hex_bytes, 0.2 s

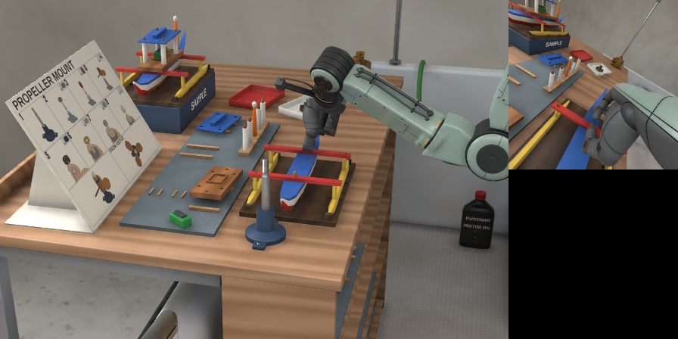R 117 730 1677, -17 99 4, 20 -1 98, 9, tips 24 37 129, 24 75 131, 8 54 75, -13 52 67. Base. Camera 804, 0 42 91, 100 1 0

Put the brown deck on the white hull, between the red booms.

813805731800800800EDC7F28108018008008008007FD8558007DE851800800800
